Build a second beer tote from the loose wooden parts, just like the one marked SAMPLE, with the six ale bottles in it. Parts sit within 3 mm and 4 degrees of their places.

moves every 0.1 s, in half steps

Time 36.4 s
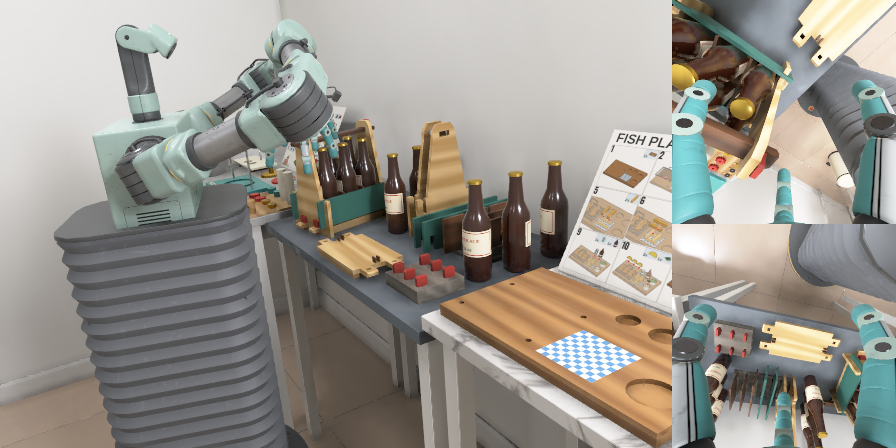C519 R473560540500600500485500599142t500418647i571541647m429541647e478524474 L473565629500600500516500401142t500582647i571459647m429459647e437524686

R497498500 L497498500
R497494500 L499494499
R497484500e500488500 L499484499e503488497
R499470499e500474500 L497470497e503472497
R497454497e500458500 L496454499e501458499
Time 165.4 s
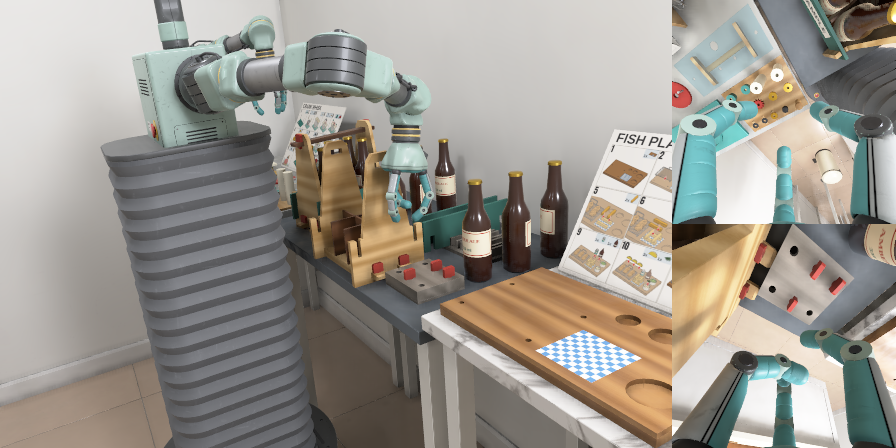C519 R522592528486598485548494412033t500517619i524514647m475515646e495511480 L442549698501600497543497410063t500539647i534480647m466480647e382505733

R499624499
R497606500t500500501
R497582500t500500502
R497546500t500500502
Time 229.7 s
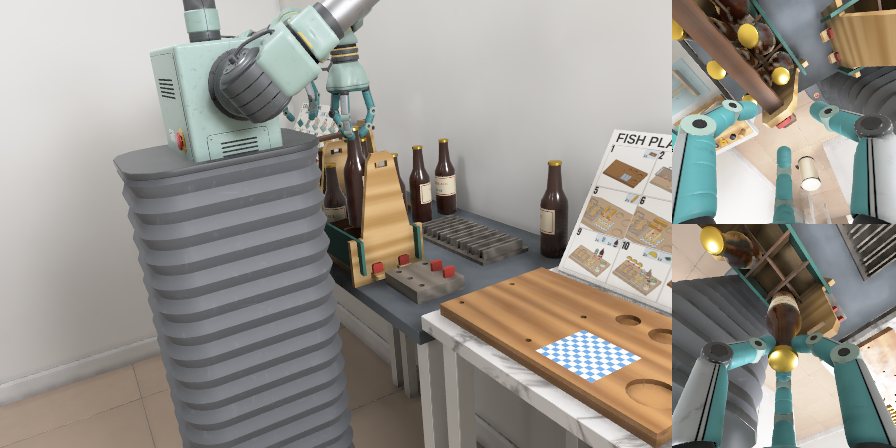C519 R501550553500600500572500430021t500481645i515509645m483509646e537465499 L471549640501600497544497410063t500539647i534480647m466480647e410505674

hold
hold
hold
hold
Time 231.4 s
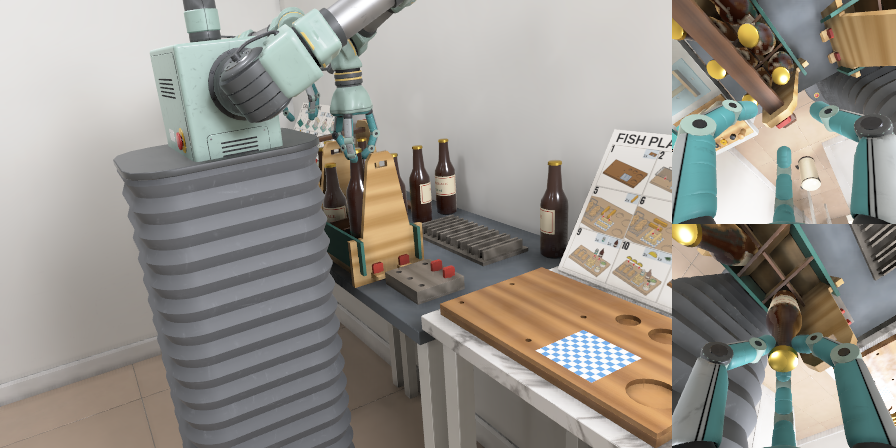C519 R502562552500600499572500430021t500481645i515509645m483509646e541473504 L471549640501600497544497410063t500539647i534480647m466480647e410505674

R498570496
R497552497
R498534496500500500500
R497514497
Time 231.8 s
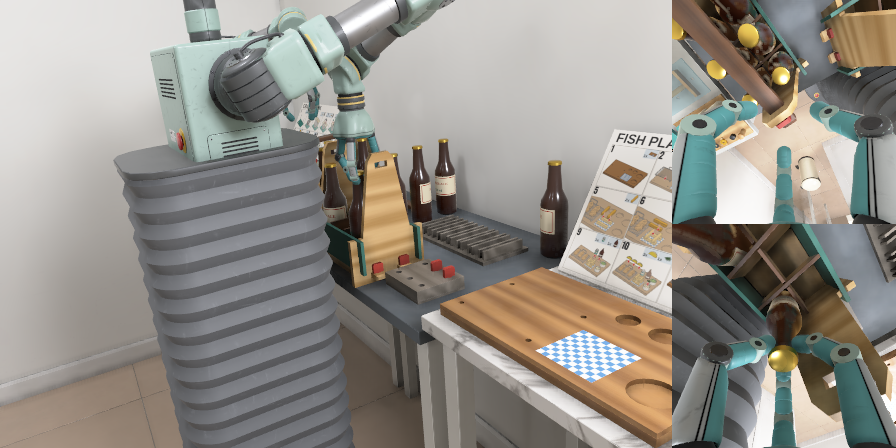C519 R502575552499600499572500430021t500481645i515509645m483509646e543480509 L471549640501600497545497410063t500539647i534480647m466480647e410505674

hold
hold
hold
hold
R500502497t499521489i474485482m528483481
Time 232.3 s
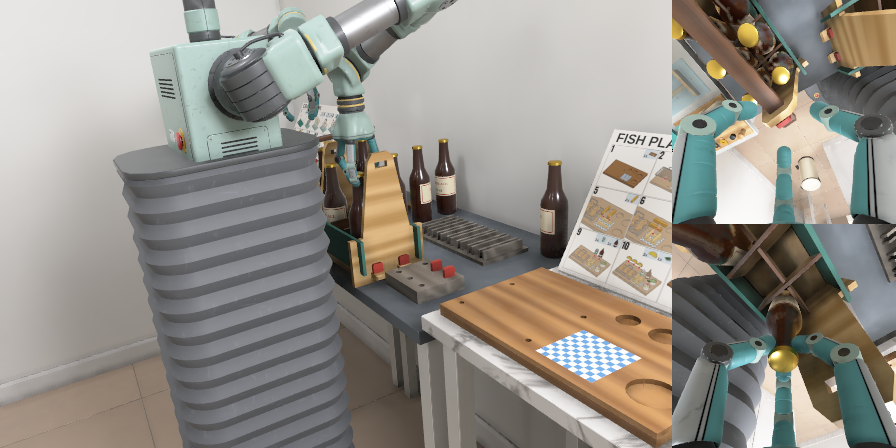C519 R502576552499600499572500430021t500481645i515509645m483509646e543481509 L471549640501600497544497410063t500539647i534480647m466480647e410505674

Rt500507497i490494495m510494495
Rt500499500i501500500m499500500
Rt500498500i502501500m498501500
Rt500497500i502501500m498501500
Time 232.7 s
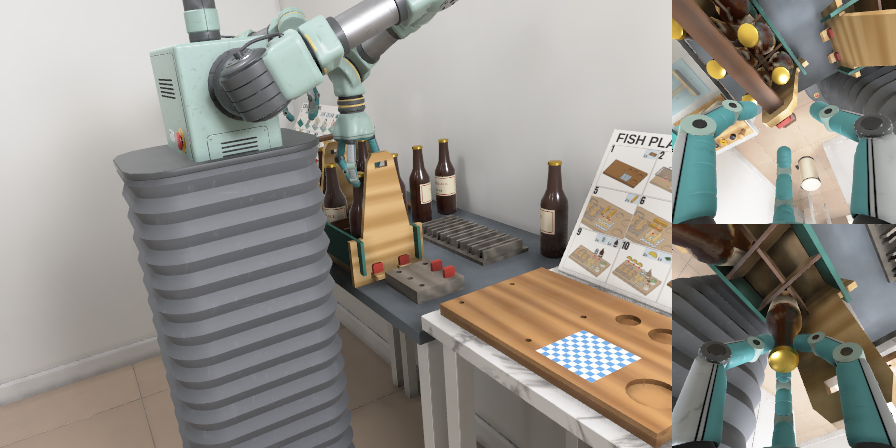C519 R502576552499600499572500430026t500479646i518510646m481511646e543481509 L471549640501600497544497410063t500539647i534480647m466480647e410505674

Rt500496500i503502500m497502500
Rt500489500i510506500m491505500
Rt500491501i511506500m492505500
Ri507504501m495504500
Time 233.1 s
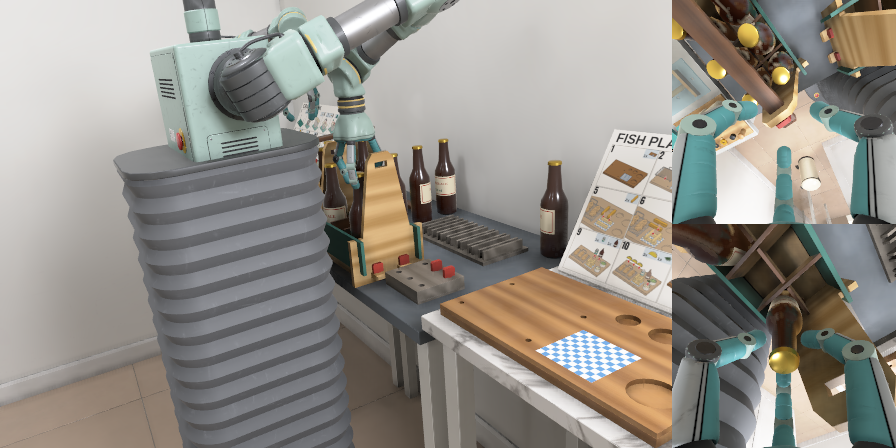C519 R502577552499600499572500430045t500469646i526516646m473515646e544481510 L471549640501600497545497410063t500539647i534480647m466480647e410505674

hold
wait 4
R498494496
R498482496
R500466500
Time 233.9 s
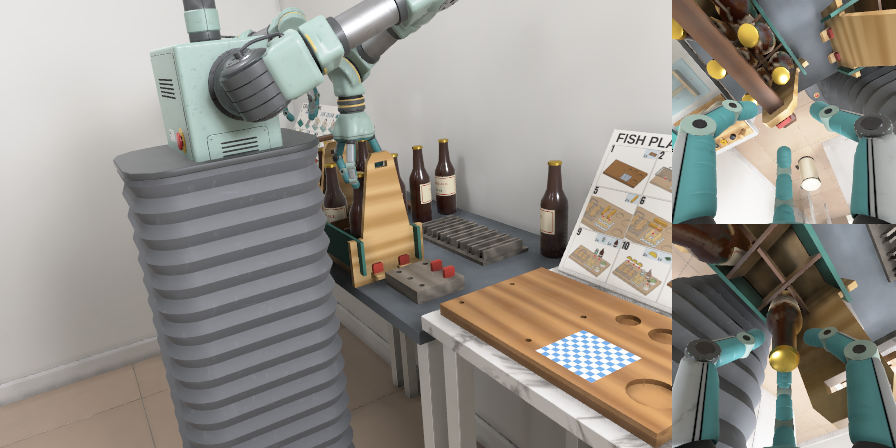C519 R502576552499600499572500430047t500469647i528516647m473516646e543481509 L471549640501600497544497410063t500539647i534480647m466480647e410505674

R503446520500498500500
R507432542500496500500
R513432570500494500500
R519442590500494500500
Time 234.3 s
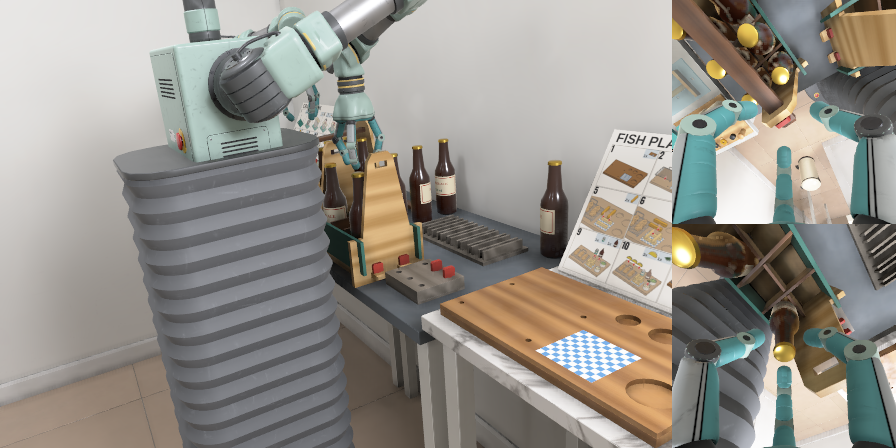C519 R503565559500600499573500432047t500469647i528516647m473516646e540474509 L471549640501600497544497410063t500539647i534480647m466480647e410505674

R528466601500494500500
R535488605501492499500
R539506607503492500500
R543516605503492500500
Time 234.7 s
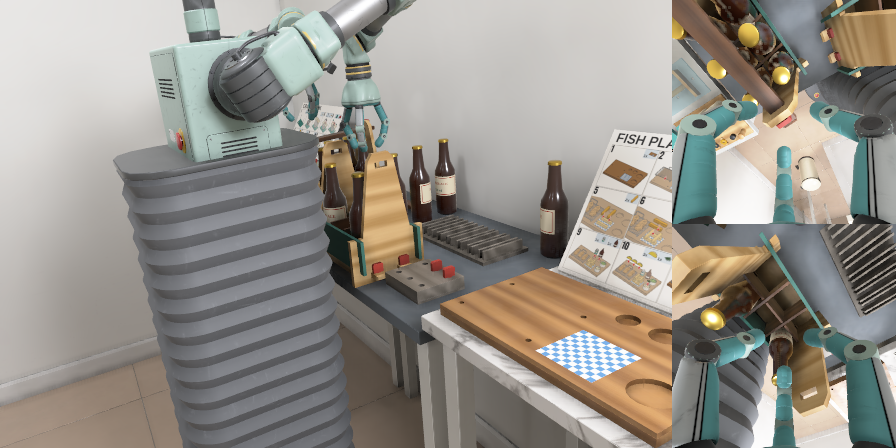C519 R509562579500600499576500435047t500469647i528516647m473516646e537475520 L471549641501600497545497411063t500539647i534480647m466480647e410505674

R543518605503492500500
R543520605501492499500
R542520607501492499500
R540524605501492499500
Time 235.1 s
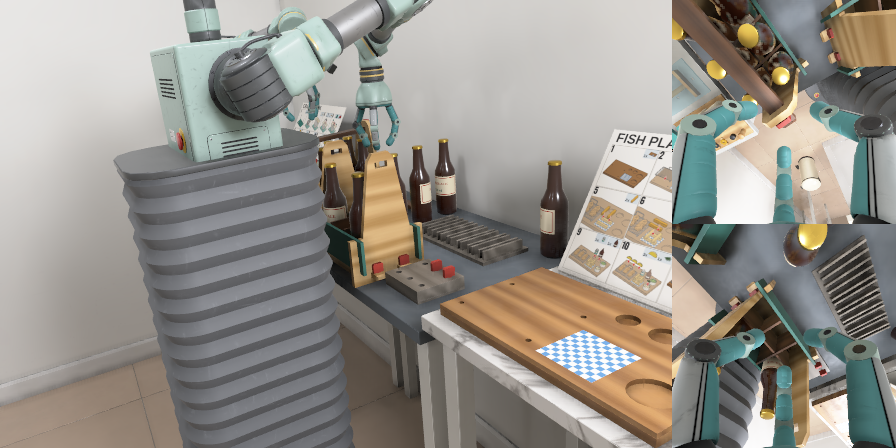C519 R518566598499600499579500439047t500469647i528516647m473516646e533482534 L471549640501600497544497410063t500539647i534480647m466480647e410505674

R542524604503492497500
R542524598503492497500
R534520583
R527514562501496499500
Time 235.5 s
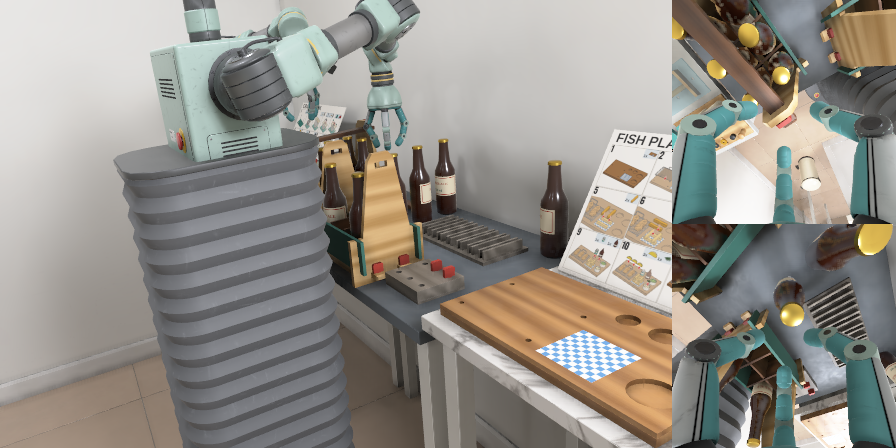C519 R525570617500600499582500443047t500469647i528516647m473516646e525493549 L471549641501600497545497410063t500539647i534480647m466480647e410505674

R516506535
hold
hold
hold
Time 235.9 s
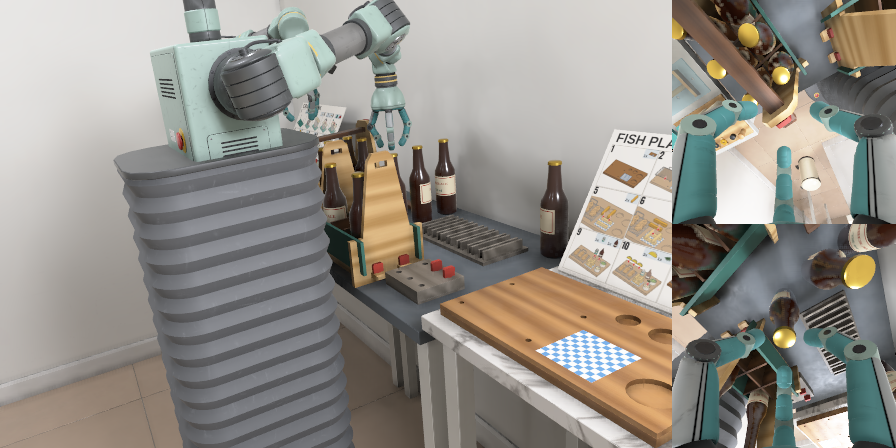C519 R527571622500600499583500444047t500469647i528516647m473516646e521496553 L471549640501600497544497410063t500539647i534480647m466480647e410505674

hold
R498514496
R500532497
R500542497
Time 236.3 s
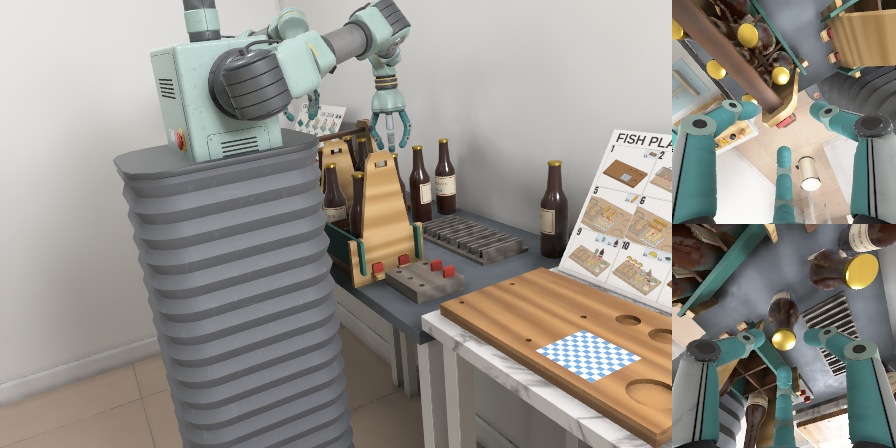C519 R527574622500600500583500444047t500469647i528516647m473516646e522498553 L471549640501600497544497410063t500539647i534480647m466480647e410505674

R500538497
R498532496
R497528494
R497516494
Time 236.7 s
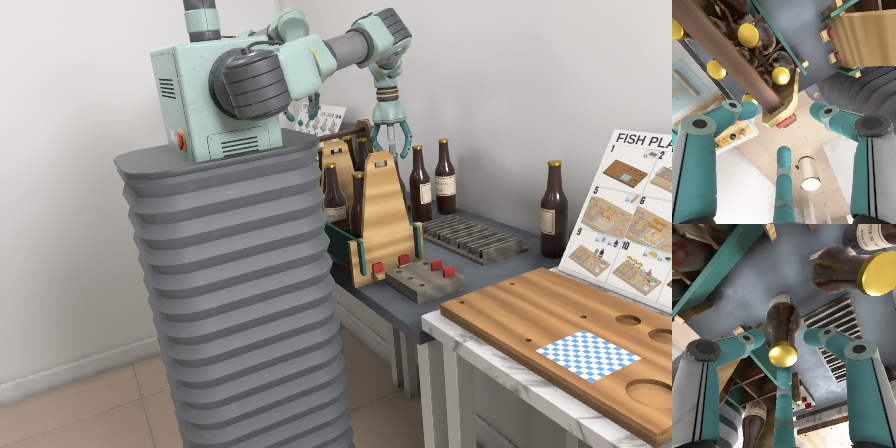C519 R528581622500600499583500444047t500469647i528516647m473516646e522502554 L471549640501600497545497411063t500539647i534480647m466480647e410505674

hold
hold
hold
Rt500505500i495497500m504497500
hold
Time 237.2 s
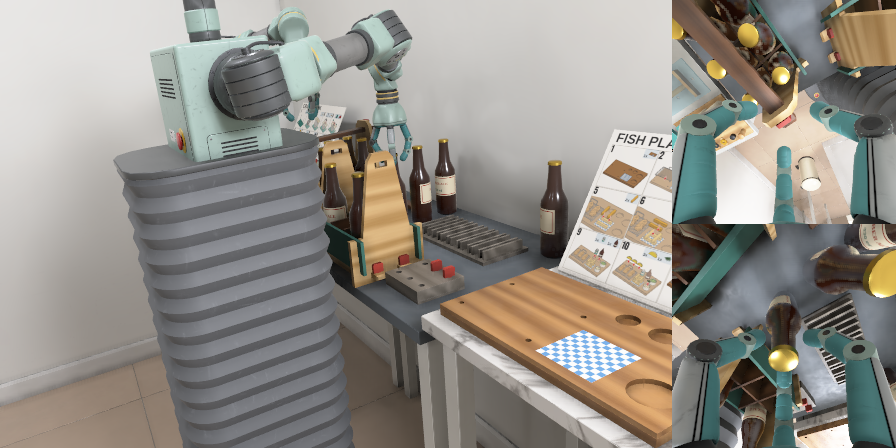C519 R528582622500600500583500444043t500471647i526515647m474515646e522503554 L471549640501600497544497410063t500539647i534480647m466480647e410505674

Rt500505500i495497500
Rt500505500i495497500m504498500
Rt500505500i495497500m504498500
Rt500505500i495497500m504498500
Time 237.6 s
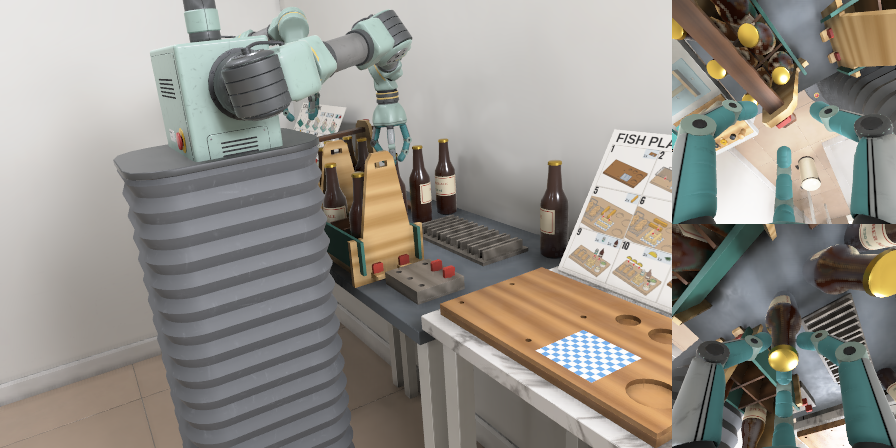C519 R528582622500600500583500444031t500477647i520512647m479512647e522503554 L471549640501600497544497410063t500539647i534480647m466480647e410505674

Rt500505500i495497500m504498500
Rt500505500i495497500m504498500
Rt500499500i497498500m504498500
R498498496t500502499i497498498m501499499
Rt500513494i484490491m515491492
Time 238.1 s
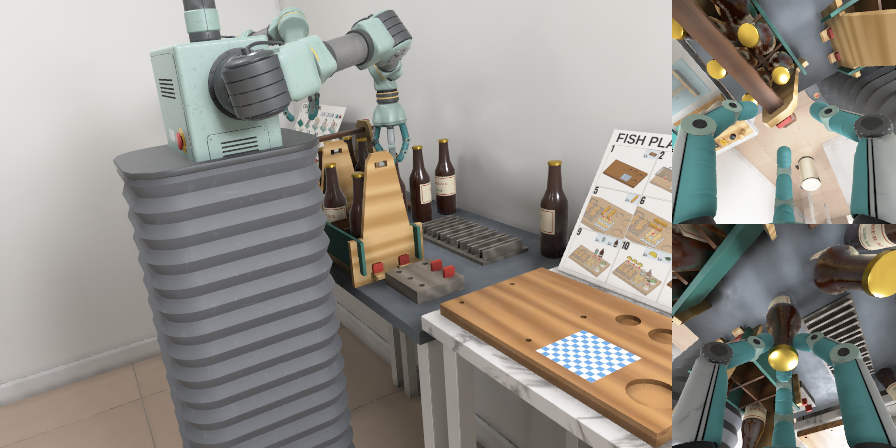C519 R528582622500600500583500444026t500479647i517510648m481511647e522503554 L471549640501600497544497410063t500539647i534480647m466480647e410505674

Rt500525487i471483479m527484481
Rt500531481i464479470m535480472
Rt500528484i467481474m532482476
Rt500521489i474485482m526485484
Rm525485484
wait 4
R497494494
hold
hold
hold
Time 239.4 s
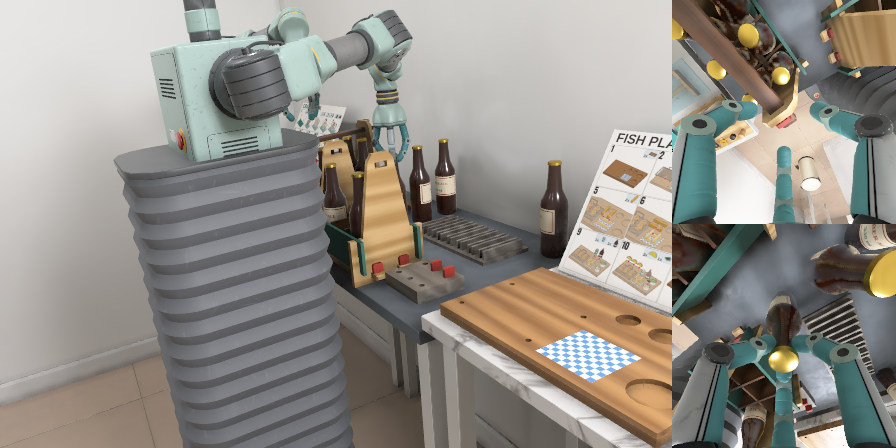C519 R527582622500600500583500444021t500482646i515509646m483510646e522503554 L471549640501600497544497410063t500539647i534480647m466480647e410505674

R498468493
R498442487
R496416466t500522488i473483481m527484482
R494406439t500525486i470482477m530483478
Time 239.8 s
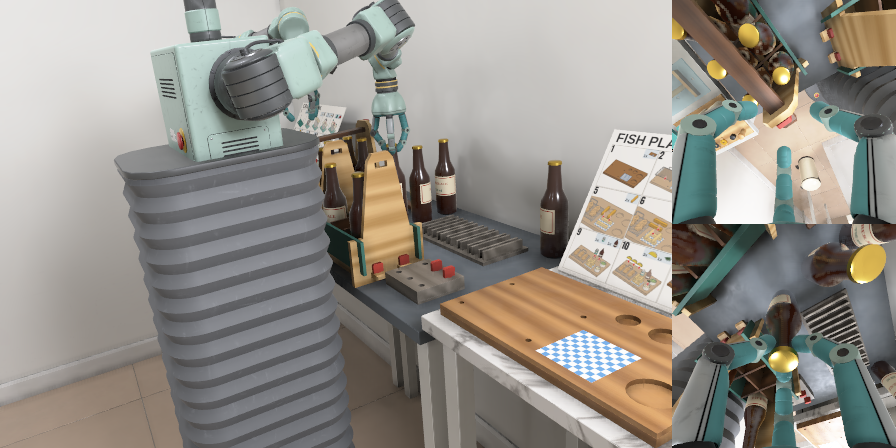C519 R527573619500600500583500444021t500482646i515509646m482510646e523497552 L471549641501600497544497410063t500539647i534480647m466480647e410505674

R494406417t500527483i467480473m533481474
R492410407t500529483i466479472m534480473
R489418401
R481422401
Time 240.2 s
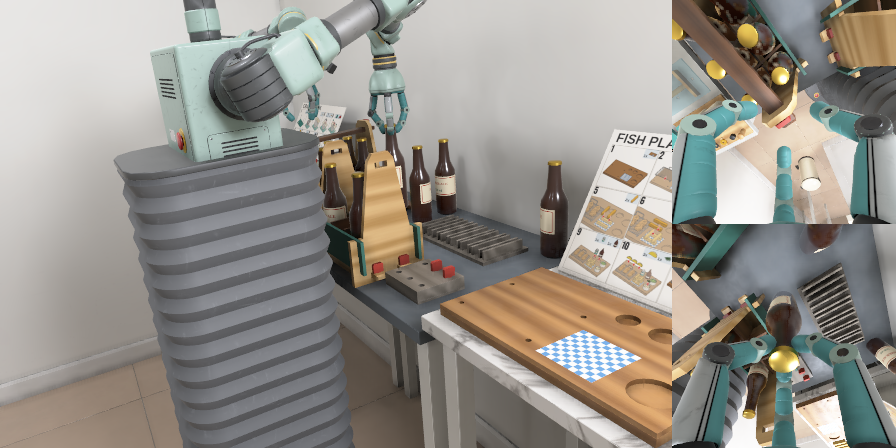C519 R526558603501600500583500444021t500482646i515509646m483510646e531482536 L471549640501600497544497410063t500539647i534480647m466480647e410505674

R470428402
R456432405
R439442411e500442434
R425450414e493448444
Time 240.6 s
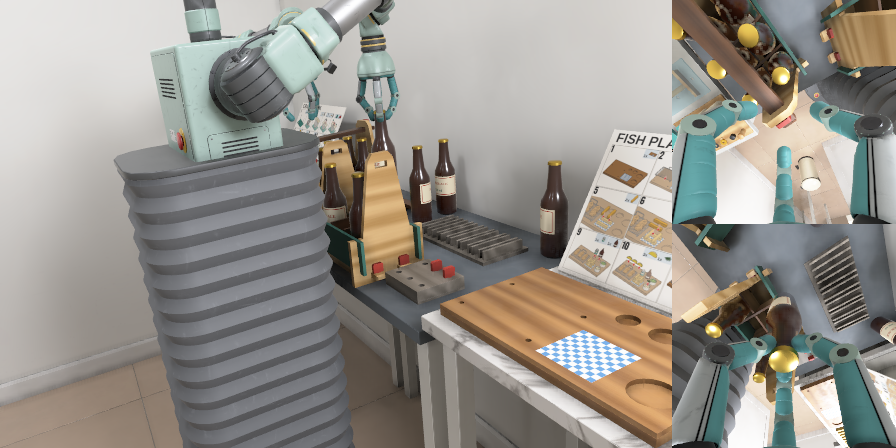C519 R517547587501600500583500444021t500482646i515509646m483510646e533470521 L471549640501600497545497411063t500539647i534480647m466480647e410505674

R413460420e491456455
R408472423e491466463
R408492426e494478477
R411512431e496490493
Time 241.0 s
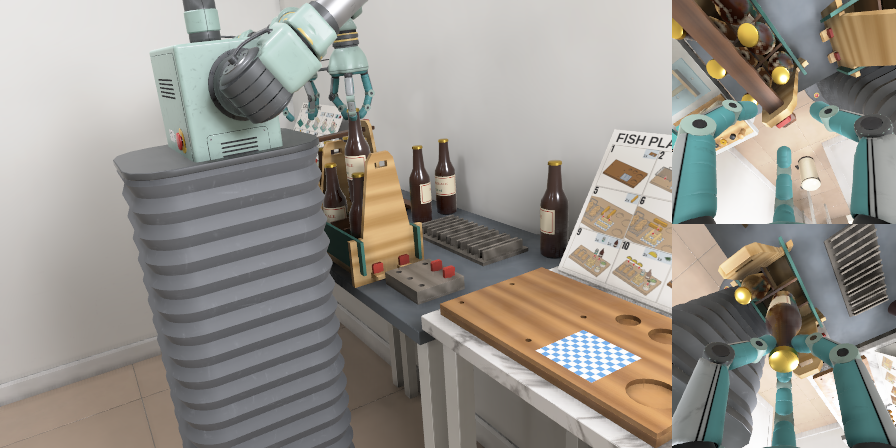C519 R501544573501600500583499444021t500482646i515509646m483510646e531462514 L471549640501600497545497411063t500539647i534480647m466480647e410505674

R432530449e500504508
R457540470e505516518
R480532486e506518517
Re504512510
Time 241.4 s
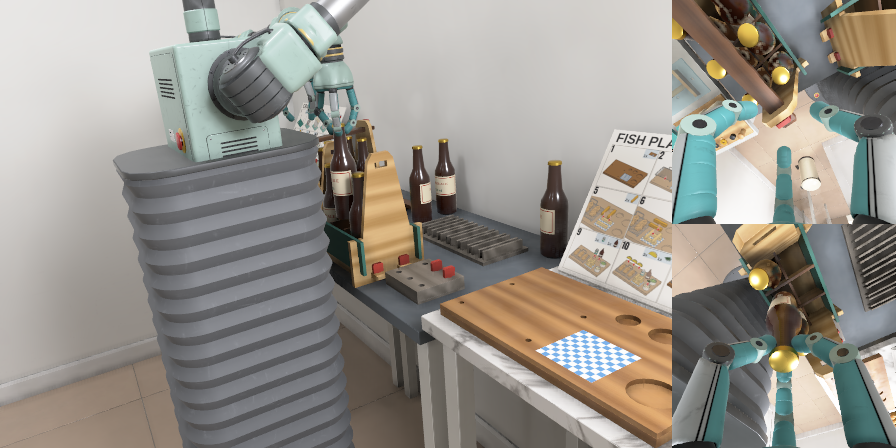C519 R494550568500600500583499444021t500482646i515509646m483510646e531464516 L471549640501600497544497410063t500539647i534480647m466480647e410505674

hold
hold
hold
R498506496
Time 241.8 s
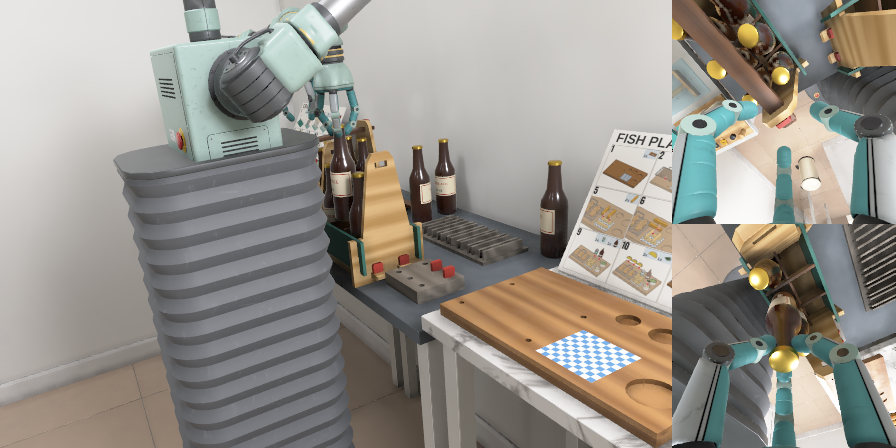C519 R494551568500600500583500444021t500482646i515509646m483510646e532464516 L471549640501600497544497410063t500539647i534480647m466480647e410505674

R499518499
R499538499
R500552497
R500566497
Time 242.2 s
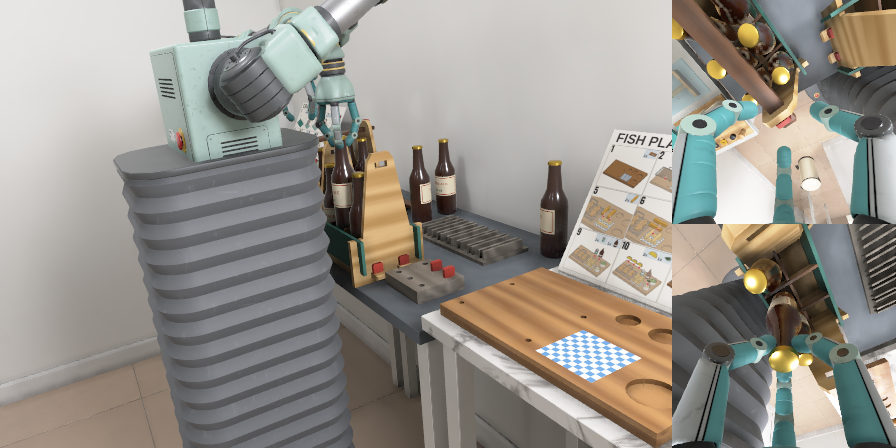C519 R494559568500600500583500444021t500482646i515509646m483510646e533468519 L471549640501600497544497410063t500539647i534480647m466480647e410505674

R500574497
R497576497
R498570496
R498552496
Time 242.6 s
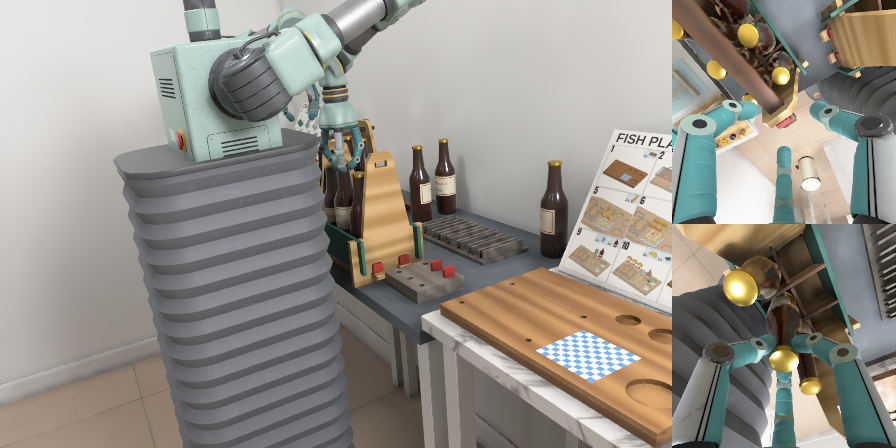C519 R494573568500600499583500444021t500482646i515509646m483510646e535477525 L471549640501600497544497410063t500539647i534480647m466480647e410505674

R498534496
R498514496
hold
R498498496
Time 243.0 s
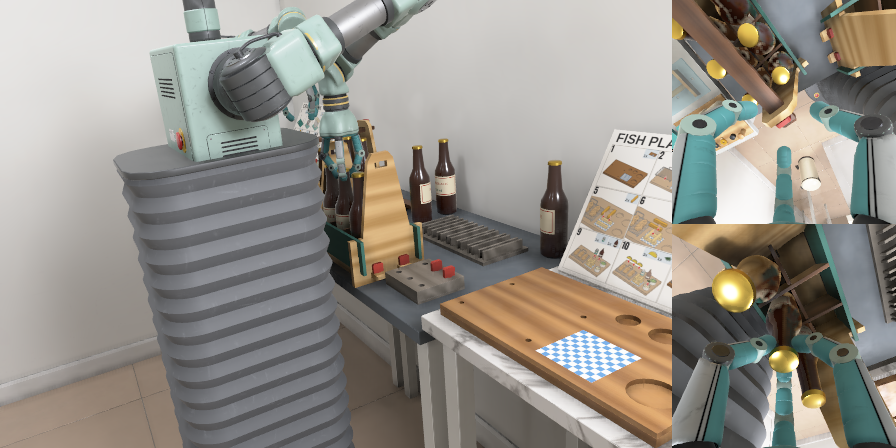C519 R494576568500600500583500444021t500482646i515509646m483510646e536480527 L471549640501600497544497410063t500539647i534480647m466480647e410505674

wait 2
R498502496t500515492i481489488m519489489
Rt500499500i499500500m501500500
Rt500499500i501501500m499501500
Rt500498500i502501500m498501500
Rt500497500i502501500m497501500
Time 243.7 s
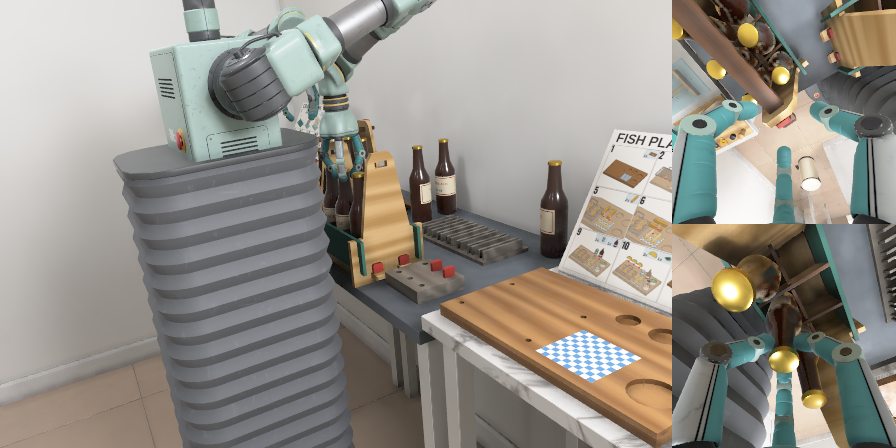C519 R494576568500600500583500444026t500479646i517510647m481511646e536480527 L471549640501600497544497410063t500539647i534480647m466480647e410505674

Rt500494500i506503500m495503500
Rt500494500i506504500
Rt500496500i505502500m498501500
Ri502501500
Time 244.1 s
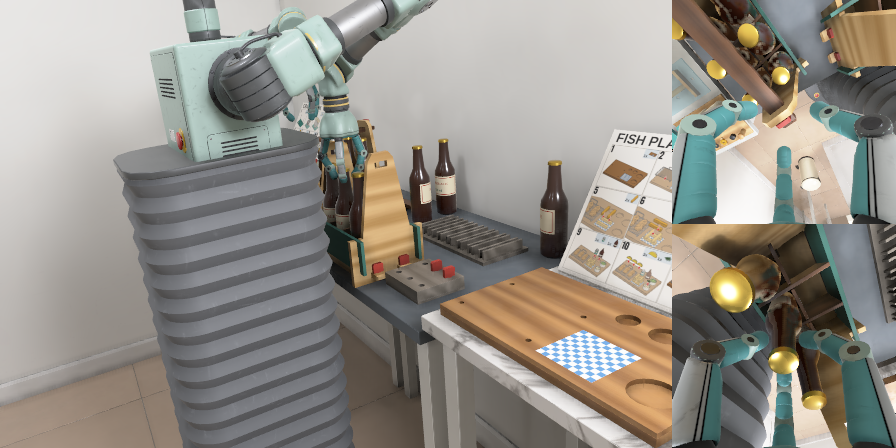C519 R494577568500600500583500444038t500473646i524513647m477514646e536481527 L471549640501600497544497410063t500539647i534480647m466480647e410505674

hold
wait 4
R500490497
R499476499e493478493
R504452490e492462476
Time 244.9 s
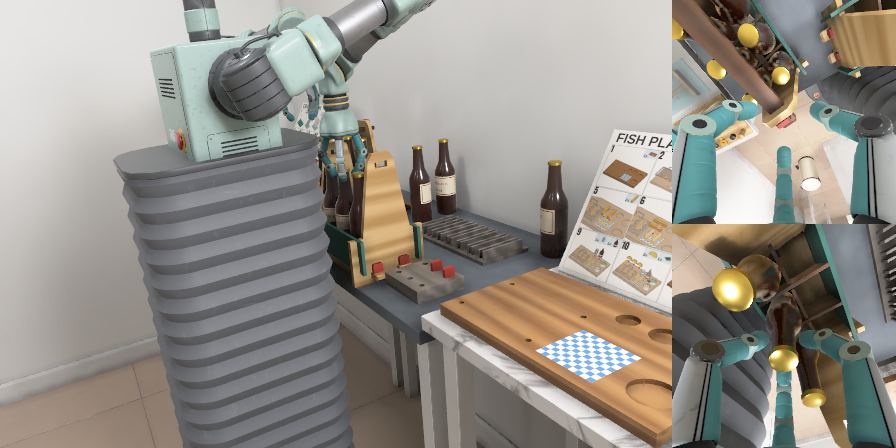C519 R494575568500600500583500444038t500473646i523513647m477513646e536479526 L471549640501600497545497410063t500539647i534480647m466480647e410505674

R509430476e498452453
R519418454
R530418431
R534430424m500500501
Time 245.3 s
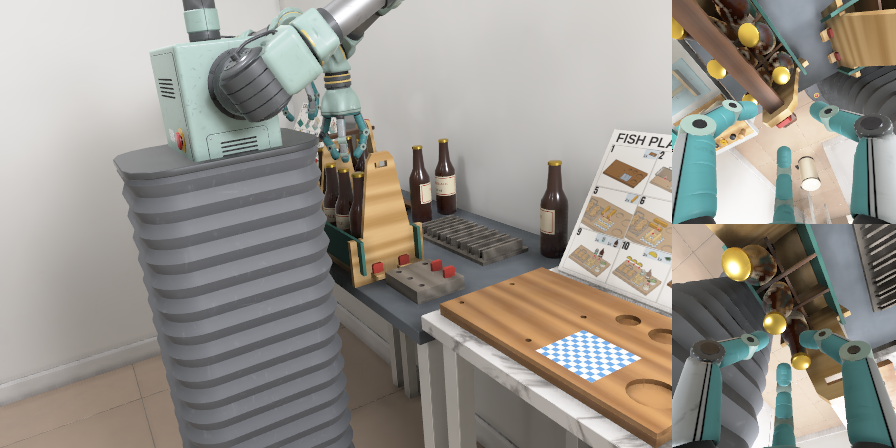C519 R497562562500600500583500444038t500473646i523513647m477513646e536470514 L471549641501600497544497410063t500539647i534480647m466480647e410505674

R531444433
R520462453
R509478476
hold
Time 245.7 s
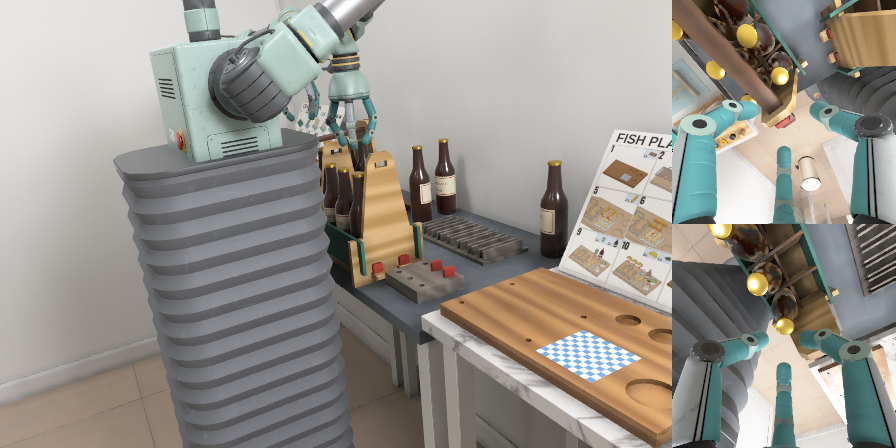C519 R502554552500600500583500444038t500473646i523513647m477513647e537465500 L471548640501600497544497410063t500539647i534480647m466480647e410505674

hold
hold
hold
hold
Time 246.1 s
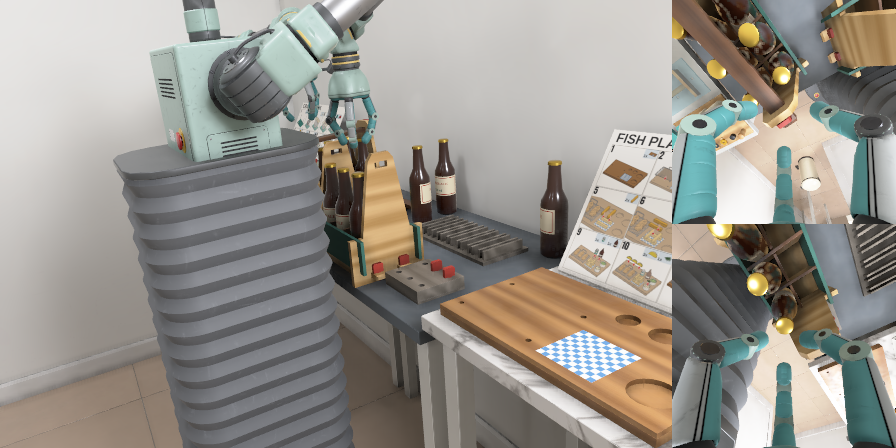C519 R502554553500600500583500444038t500473646i523513647m477513647e537465500 L471549641501600497545497411063t500539647i534480647m466480647e410505674

hold
R498500496
R500500497
hold
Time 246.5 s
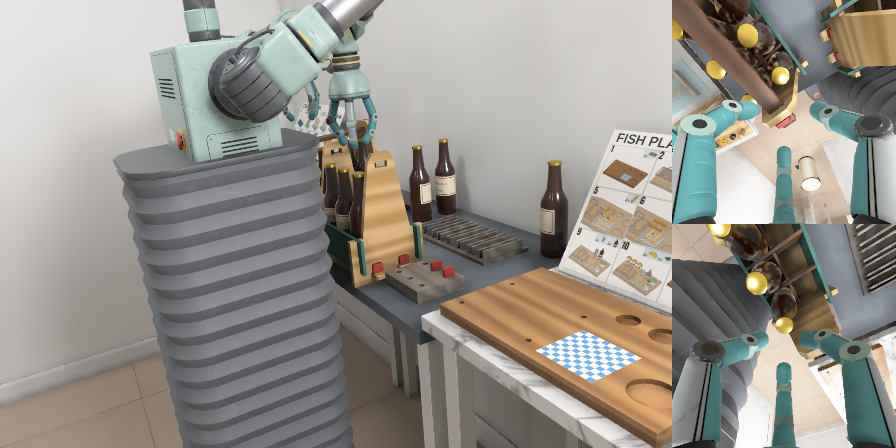C519 R502554552500600500583500444038t500473646i523513647m477513647e537465500 L471549640501600497544497410063t500539647i534480647m466480647e410505674

hold
hold
hold
B502504500
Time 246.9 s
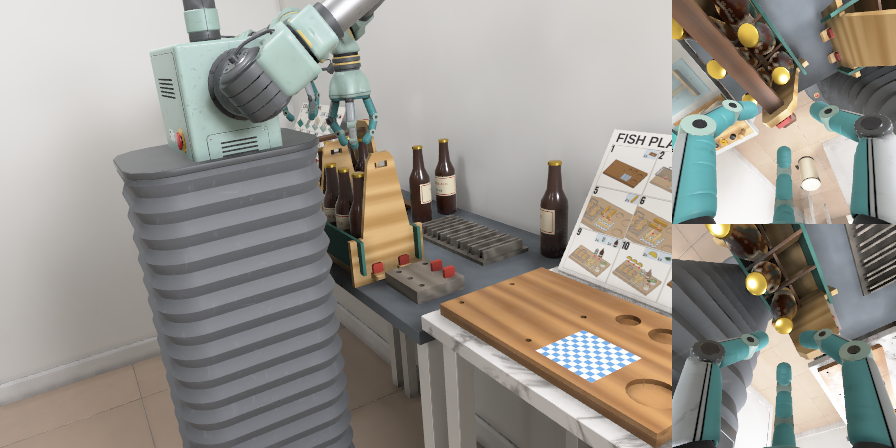C519 R502554553500600500583500444038t500473646i523513647m477513647e537465500 L471549640501600497545497411063t500539647i534480647m466480647e410505674

B507514500
B513527499
B517538499
B519542499
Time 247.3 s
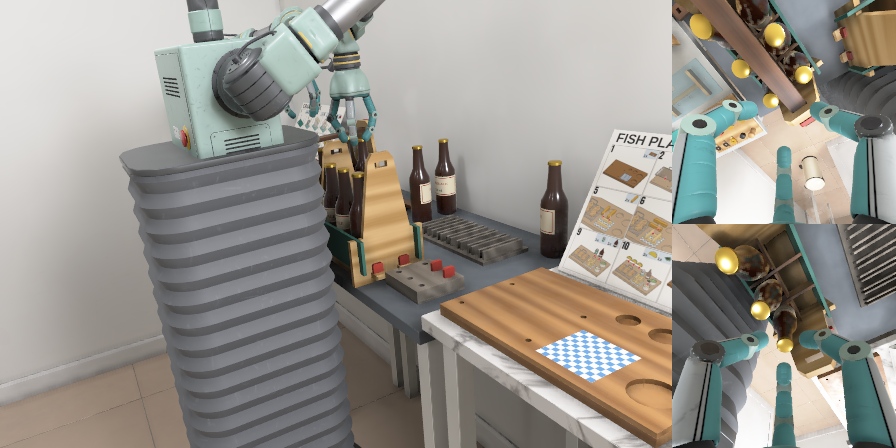C519 R502554562500600501583500444038t500473646i523513647m477513647e537465512 L471548650501600498544498410063t500539647i534480647m466480647e410505686

B518538499
B513527499
B506512500
hold
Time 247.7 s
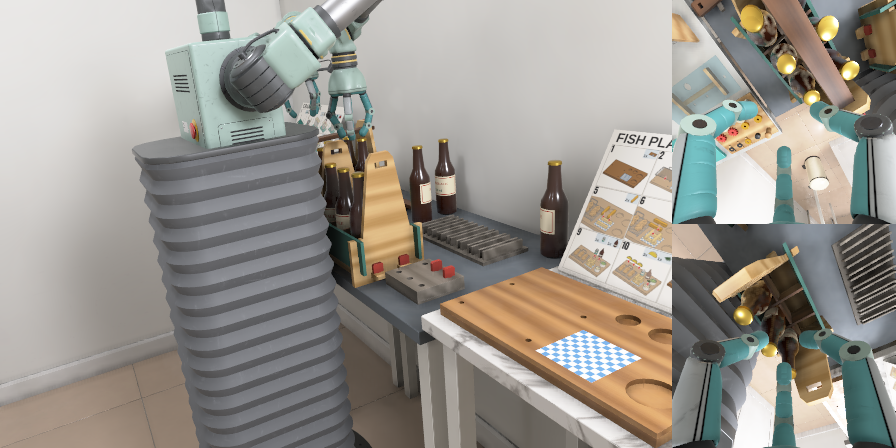C519 R501555580500600499583499444038t500473646i523513647m477513647e537465524 L471550668501600496544496410063t500539647i534480647m466480647e411504699

hold
hold
hold
hold
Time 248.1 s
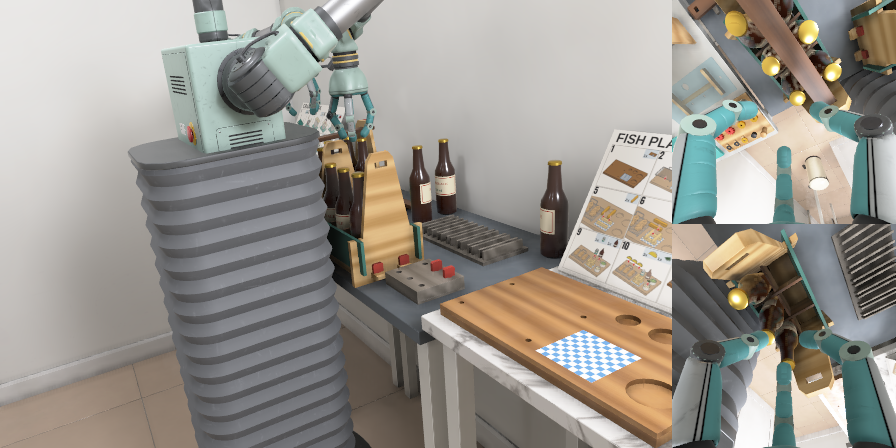C519 R502554575500600500583500444038t500473646i523513647m477513647e537465524 L471548663501600498544498410063t500539647i534480647m466480647e410505698

hold
hold
hold
hold
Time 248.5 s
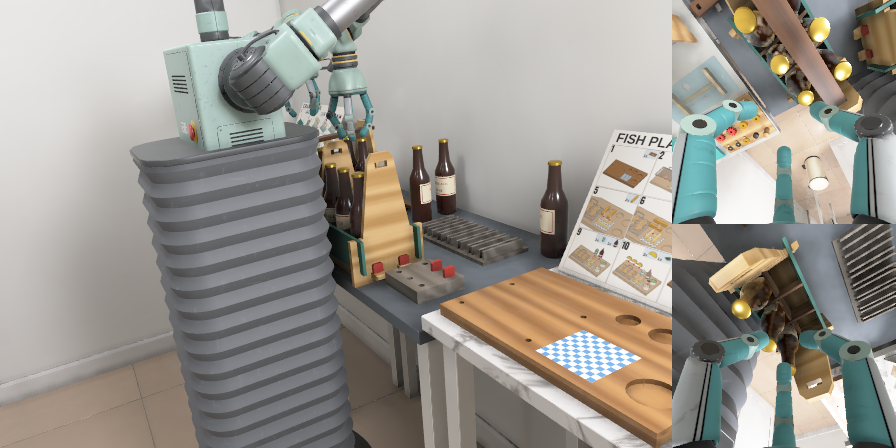C519 R501554577500600499583499444038t500473646i523513647m477513647e537465524 L471549665501600497544497410063t500539647i534480647m466480647e410505699

hold
hold
R532504495t500497501i503502500m497502500
R568508487501498499500t500495501i504503500m496503500
